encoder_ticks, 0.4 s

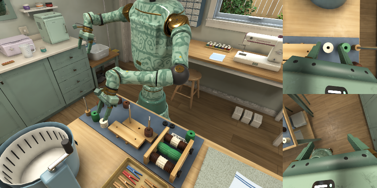R joints 56 65 -49 131 96 -105 -100, 434 -270 220, 43 8 -90, 19 -98 0, 110. L joints 60 46 -70 96 66 -83 -99, 564 269 88, 49 6 -87, 10 -99 -1, 58. Torso joints 417. Base. Camera 728 828 650, -46 -64 -62, -81 59 0
2689,2782,1489,3535,3143,851,907,110,2727,2572,1256,3145,2796,1098,927,58,417,0,0,2048

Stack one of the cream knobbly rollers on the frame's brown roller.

2689,2782,1489,3535,3143,851,907,110,2708,2569,1252,3129,2767,1130,917,58,417,0,0,2048
